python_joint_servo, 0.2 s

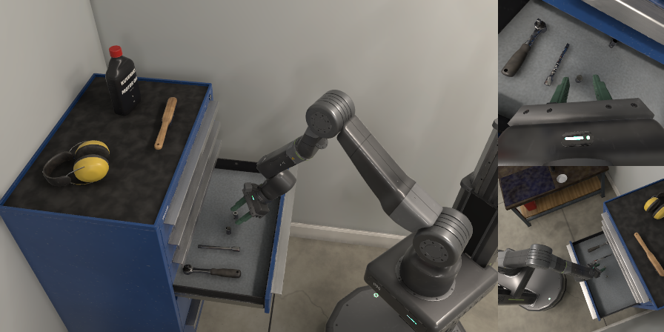R joints 74 65 75 80 28 48, 324 -578 101, 59 -36 -72, -29 -93 23, 45. Torso joints 374. Camera 898 318 1362, -41 -59 -69, -81 58 -1
arm.servo_j([1.289, 1.128, 1.309, 1.403, 0.492, 0.841])
arm.gripper.move(0.045)
torso.move(0.374)

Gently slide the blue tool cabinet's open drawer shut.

arm.servo_j([1.332, 1.071, 1.409, 1.619, 0.497, 0.495])
